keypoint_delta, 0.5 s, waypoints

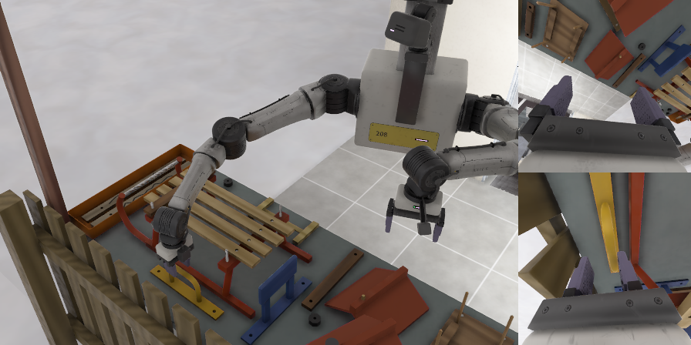R -257 1167 1061, 0 100 0, 65 0 76, 40. L 333 862 888, 0 100 0, -95 0 31, 94. Base. Camera 1298, -1 62 79, 100 2 0

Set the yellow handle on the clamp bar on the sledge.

R508546510501501500500501501 L500500500 B500500500
